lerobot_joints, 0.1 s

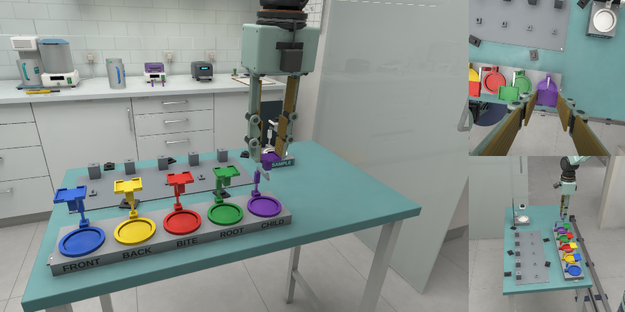R joints 63 27 106 3 46 -64, 362 -628 172, 4 0 -100, -1 -100 0, 47. Torso joints 72. Base. Camera -153 -353 411, 85 -33 -41, -35 -94 2
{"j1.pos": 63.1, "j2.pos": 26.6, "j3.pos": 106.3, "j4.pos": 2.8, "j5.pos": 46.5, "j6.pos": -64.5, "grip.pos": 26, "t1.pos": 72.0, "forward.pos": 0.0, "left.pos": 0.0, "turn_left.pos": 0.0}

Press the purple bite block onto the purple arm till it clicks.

{"j1.pos": 63.5, "j2.pos": 26.7, "j3.pos": 106.8, "j4.pos": 2.8, "j5.pos": 46.0, "j6.pos": -65.0, "grip.pos": 21, "t1.pos": 72.0, "forward.pos": 0.0, "left.pos": -0.1, "turn_left.pos": 0.0}
